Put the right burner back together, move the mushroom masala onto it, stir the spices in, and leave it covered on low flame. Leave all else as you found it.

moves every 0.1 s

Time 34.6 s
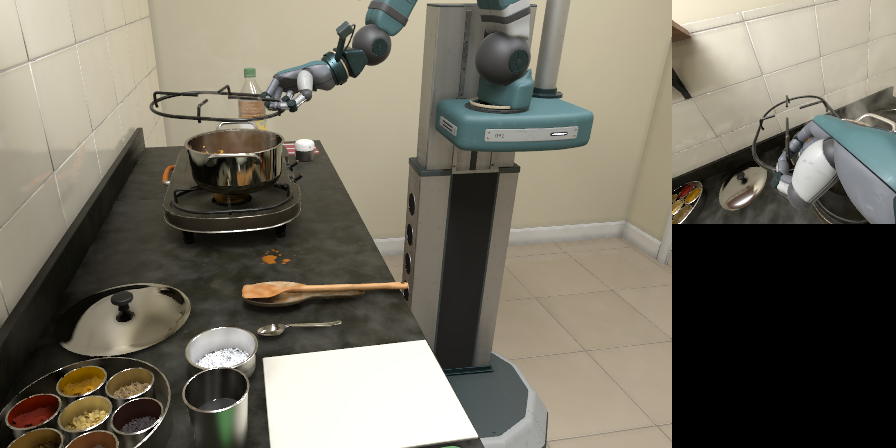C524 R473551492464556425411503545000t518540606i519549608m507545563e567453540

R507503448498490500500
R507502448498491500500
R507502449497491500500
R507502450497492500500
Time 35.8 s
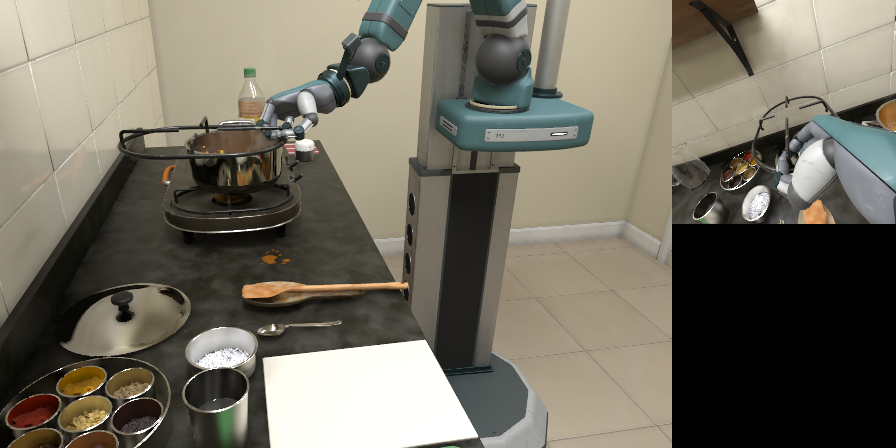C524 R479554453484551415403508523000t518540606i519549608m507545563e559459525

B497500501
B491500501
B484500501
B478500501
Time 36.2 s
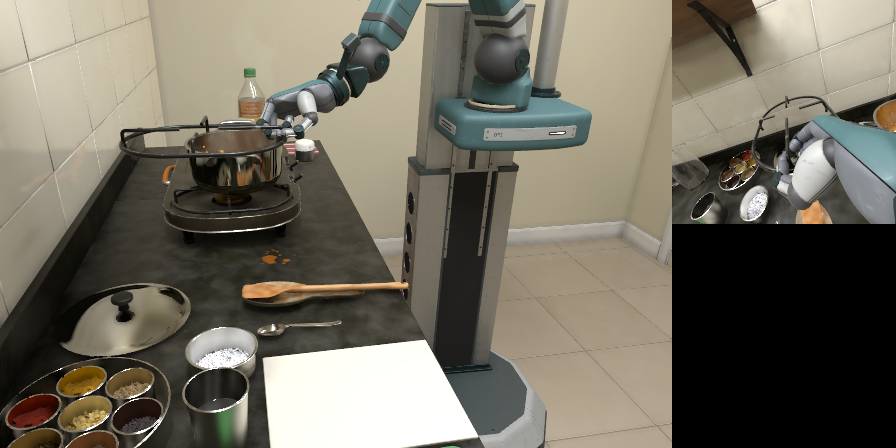C524 R478554455484551416403508523000t518540606i519549608m507545563e559459528

B471500501
B465500502
B459500502
B454500503
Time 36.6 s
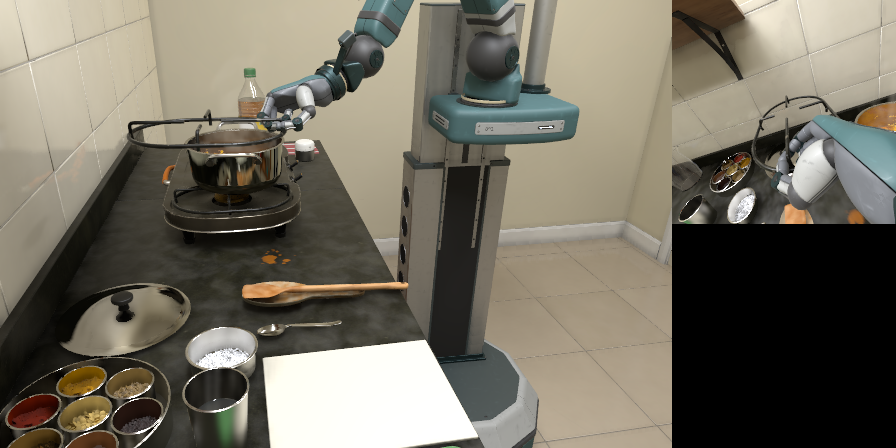C524 R477554469485551415403508522000t518540606i519549608m507545563e558459542

B448500503
B443500503
B438500503
B435500504
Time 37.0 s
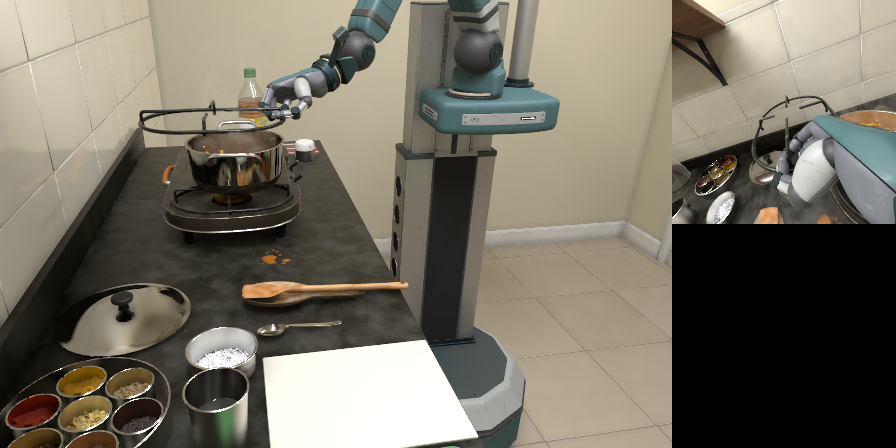C524 R475554490485551415403508522000t518540606i519549608m507545563e555459564

B431500504
B428500504
B426500504
B424499505
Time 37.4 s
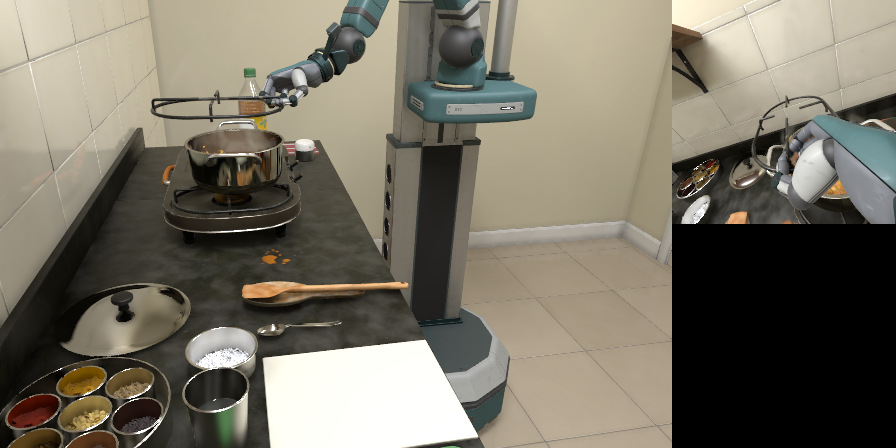C524 R472553518486551415402508521000t518540606i519549608m507545563e551459592

B423499505
B422500503
B422500502
B421500504
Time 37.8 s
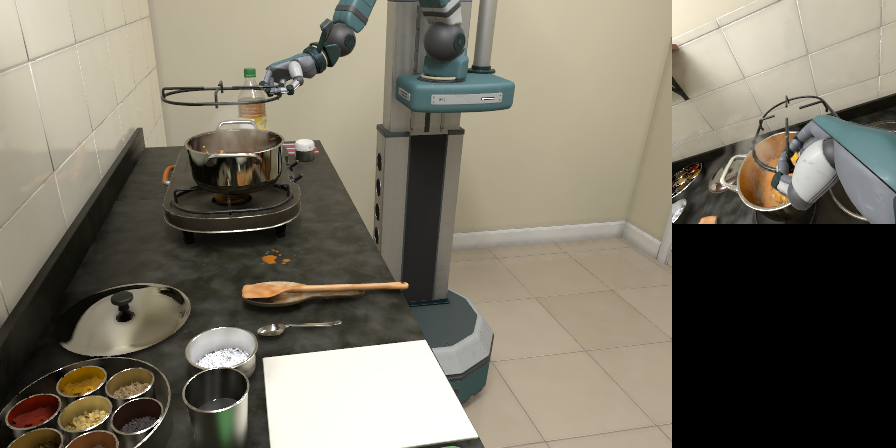C524 R468554548487551415402508520000t518540606i519549608m507545563e547459623

B423499505
B425500504
B427500503
B429500503
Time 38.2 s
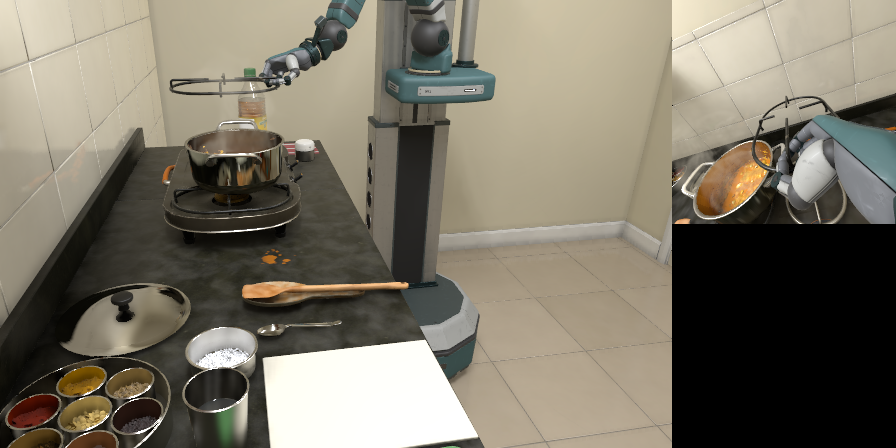C524 R464554577488551415402508518000t518540606i519549608m507545563e542459654

B433500504
B437500504
B441500503
B445500504
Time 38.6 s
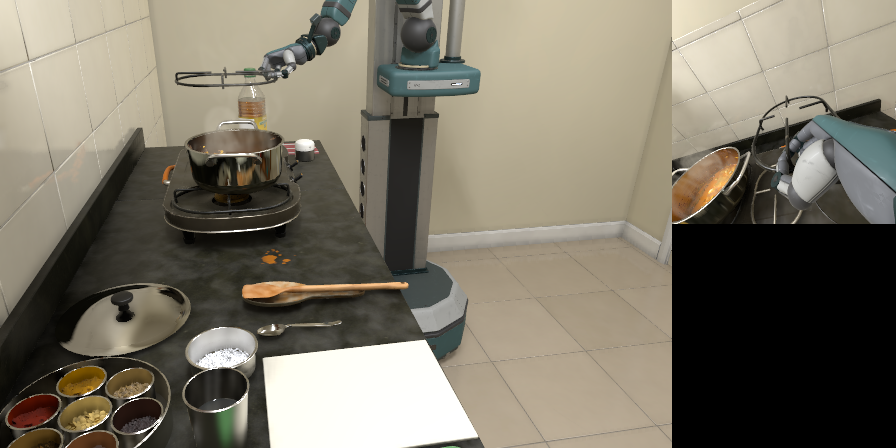C524 R461554602489551415402508517000t518540606i519549608m507545563e538459679

B451500503
B456500503
B462500502
B468500502
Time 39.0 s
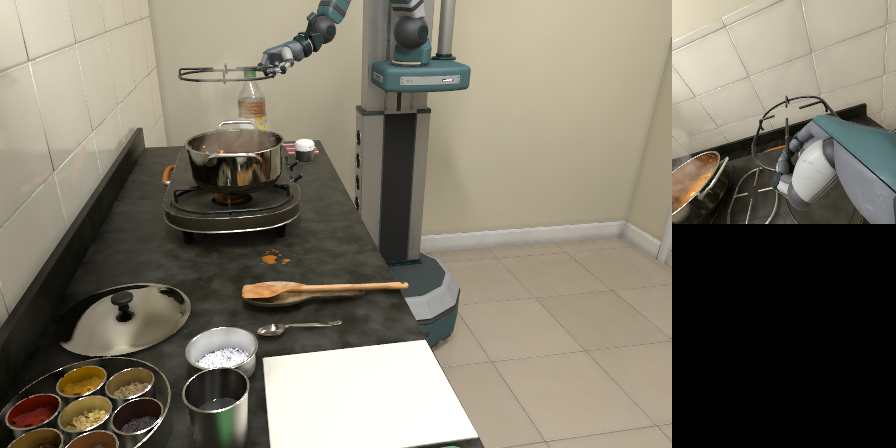C524 R459553620489551415402508517000t518540606i519549608m507545563e535459697

B474500501
B480500501
B487500500
hold
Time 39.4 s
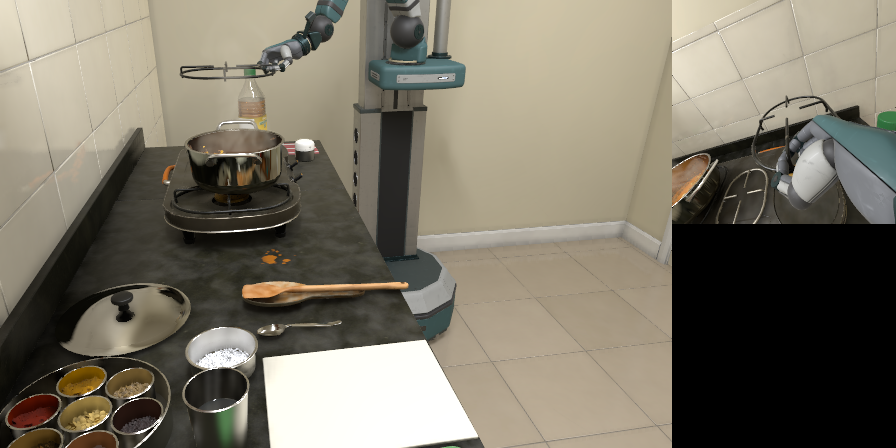C524 R457553628490551415402508516000t518540606i519549608m507545563e533459706

hold
hold
hold
hold
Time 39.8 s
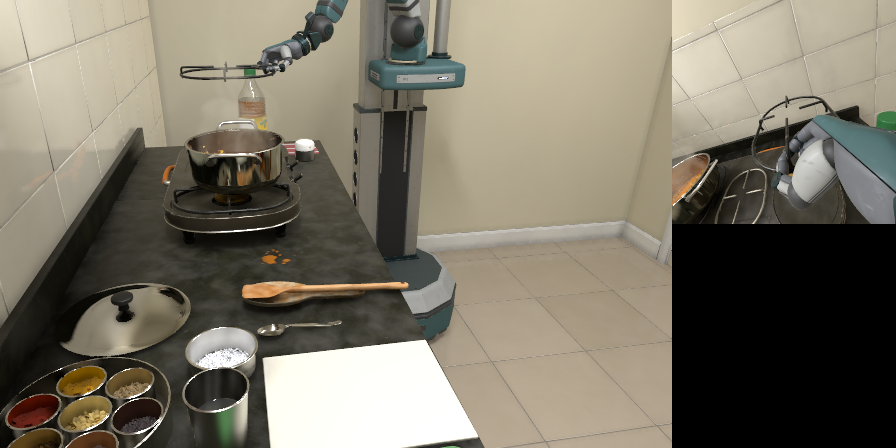C524 R457554628490551415402508516000t518540606i519549608m507545563e533459706

R502513496
R503528490499499501500
R503542487499498500500t502514491i503487489
R503546486499498500500t503518488i505482485
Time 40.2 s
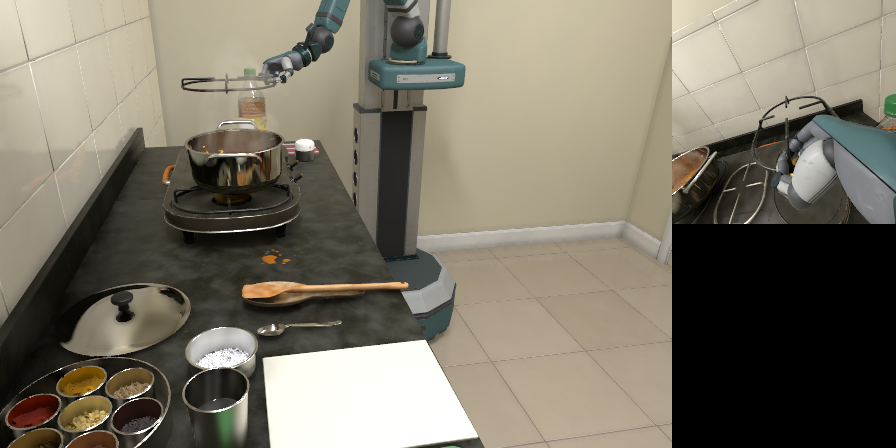C524 R458563625491550414401508515000t518540606i519549608m507545563e527464700

R503548489
R503547492499499501500
R501546496
R500544499
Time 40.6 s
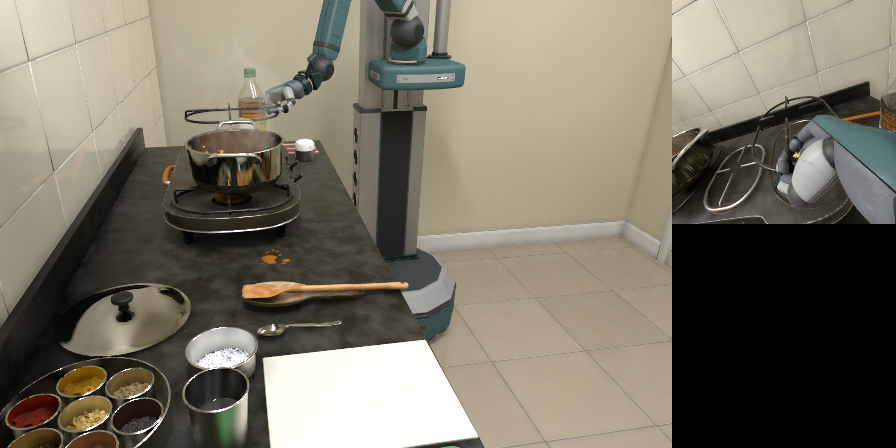C524 R459583621493549413401509513000t518540606i519549608m507545563e518476689

R500540501
R500535501
R499528502
R499521502
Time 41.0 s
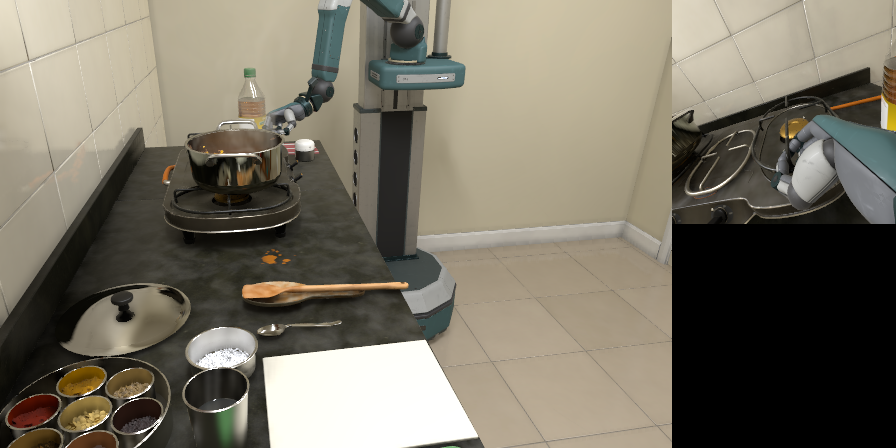C524 R459598621493549413401509513000t518540606i519549608m507545563e511488682

R499516502
R499513501500500500500
R499508501503501496500
R499502501505502491500
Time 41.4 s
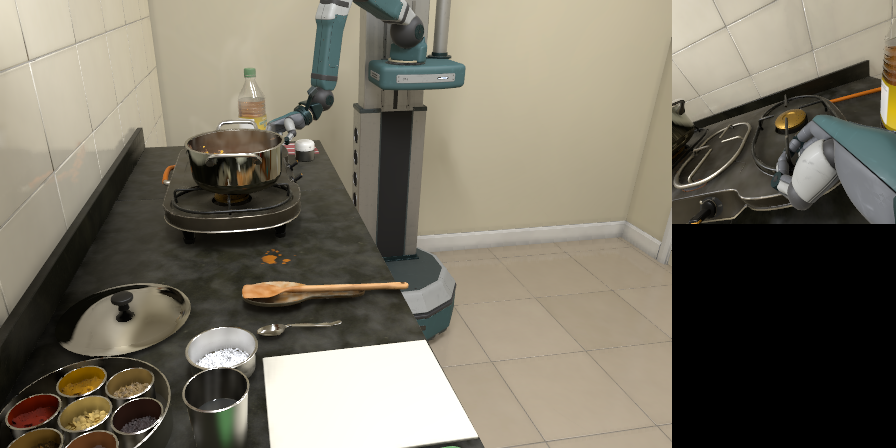C524 R459603621494550413401510513000t518540606i519549608m507545563e509492681

R499499502507503488500t502515490i503487489
R499499501509504486500
R498499501510504485500
R499499501510504484500t502517489i503485488
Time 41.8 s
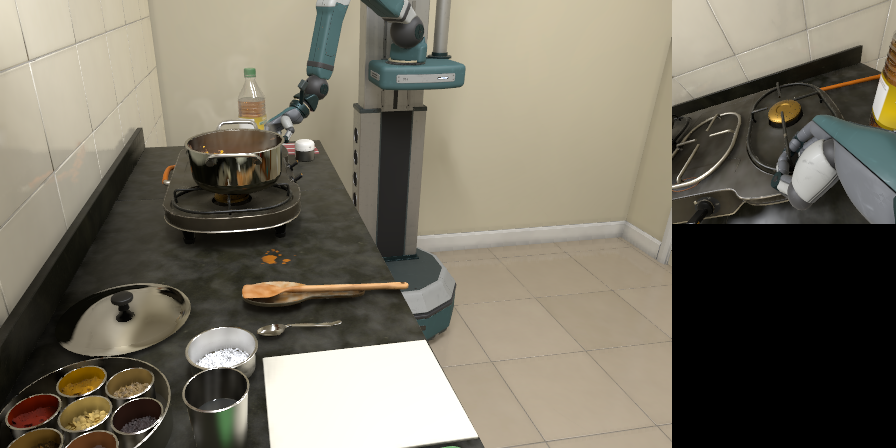C524 R459604621502560420406529519000t518540606i520549608m507545563e512486683

R499498501510505485500
R499498500510505485500
R499500500510505484500t502516489i503486488
R499500500511505484500t502516490
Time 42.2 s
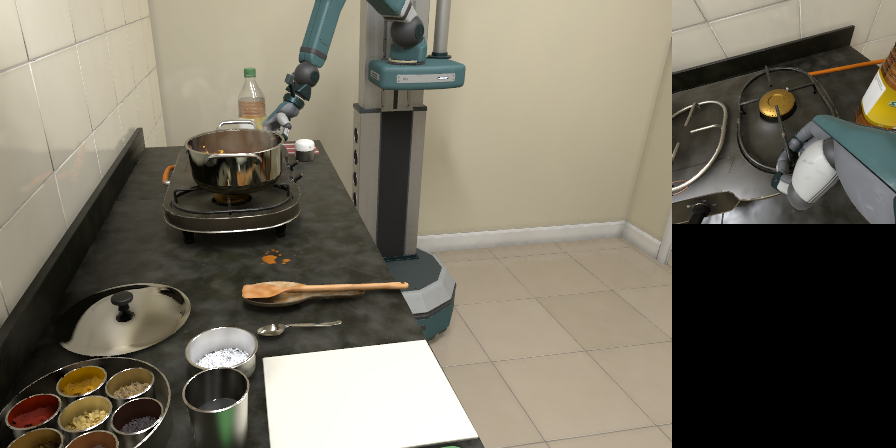C524 R459604621510567427415543529000t518540606i520549608m507545563e514482685

R499499500511505485500
R498499501510504486500t502516489i503485488
R499499501509504489500
R499499501507503491500
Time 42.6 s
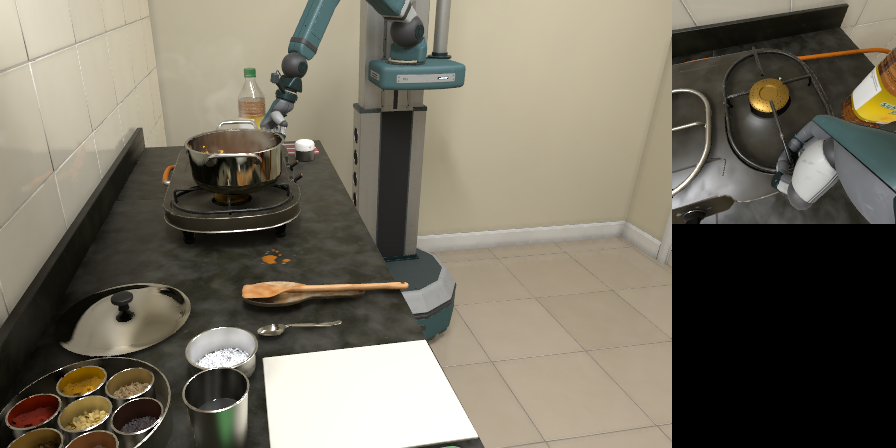C524 R459604622519574436427555541000t518540606i520549608m507545563e514483685

R500499500504502495500t502513492i503489491m500501498
R500500500t501508494i502492493m500501497
Rt500504497i501496496
Rt500500499i501500499m500501498
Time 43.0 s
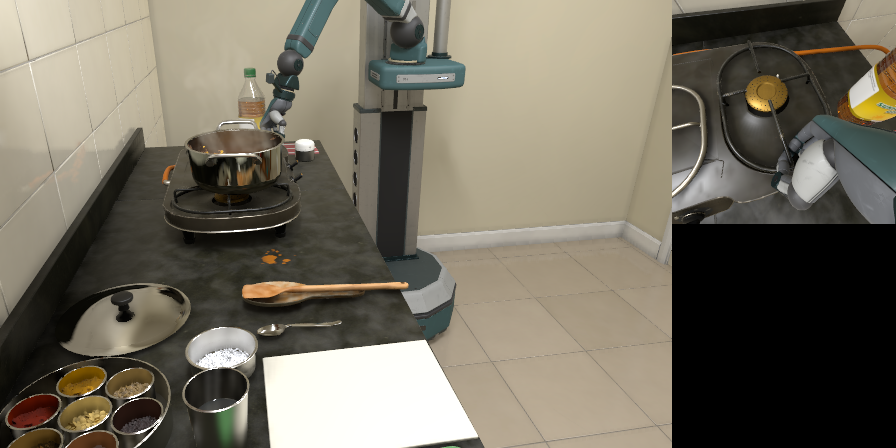C524 R459604622523576438432557545000t518540605i519550607m507546561e513484685

Rt500498500i501501500m500499501
Ri500501500m500498504
R501500499m500498506
R501501499t500503498i500497497m500499506
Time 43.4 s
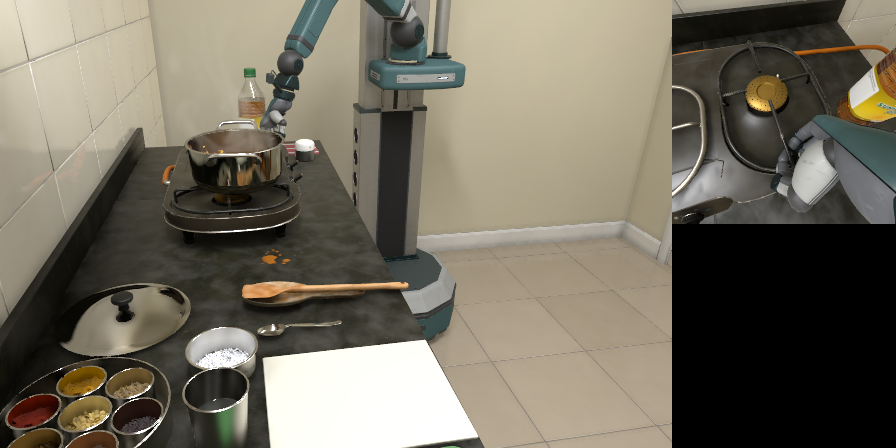C524 R459604622523576438432557545000t518538605i520552608m507544564e513484685

Rt501511494i502490493
Rt503517489i504485488m500500501
Rt502513492i503488491m500500497
Rt501508495i502493495
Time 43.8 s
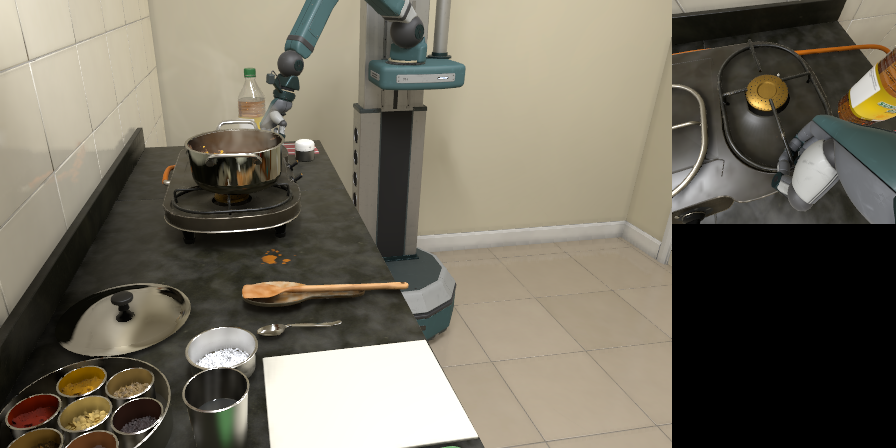C524 R459604622523575438432557545000t518540604i520550606m507544567e513484684

Rt501505496i502495496m500500499
R500501500t500496500i500506500m500499503
R500502500t500488501i499517502m499499507
R500502500t499484503i496521503m499499508
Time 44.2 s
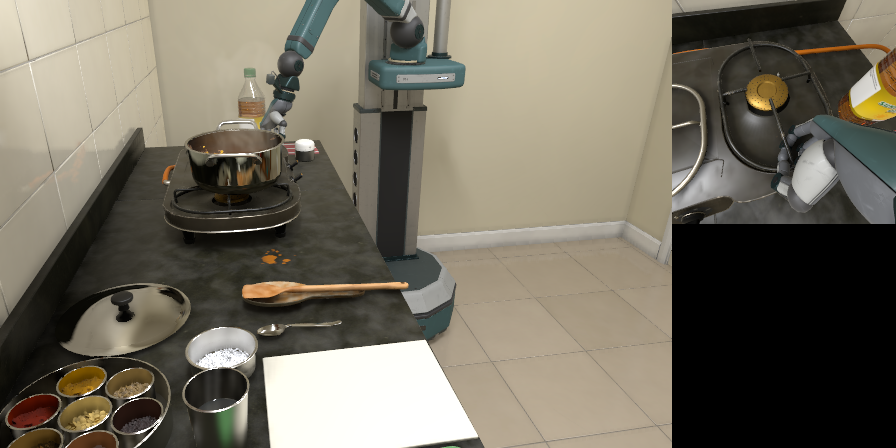C524 R459604622523576438432557545000t518537604i522555606m507543567e513484684

Rt499486503i497515502m500500503
R501502500t500493501i498511502m500501505
Rt500498500i498508502m500501503
Ri497508502
